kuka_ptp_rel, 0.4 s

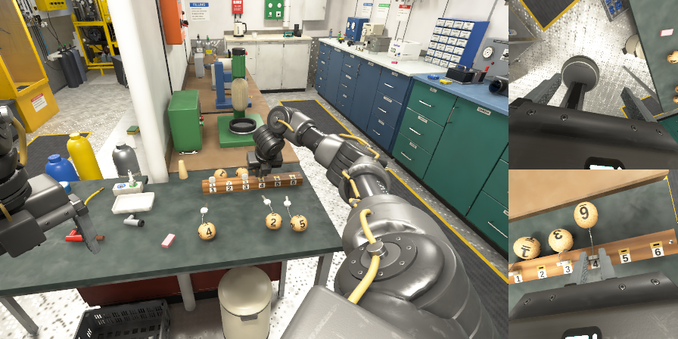R joints 50 66 -33 65 -72 -37 113, 549 -726 57, 35 -35 -87, -71 -71 0, 21. L joints 143 -16 -123 88 -39 52 -157, 449 -87 286, 0 0 -100, 0 -100 0, 110. Torso joints 772. Camera 103 -73 588, 49 -68 -55, -81 -59 0

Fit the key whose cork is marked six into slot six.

R: PTP_REL {A1 4.18, A2 0.33, A3 0.86, A4 0.00, A5 -5.50, A6 -1.18, A7 1.20}
R: GRIP(0.0)
L: PTP_REL {A1 -0.01, A2 -0.04, A3 -0.02, A4 -0.07, A5 0.00, A6 0.04, A7 -0.02}
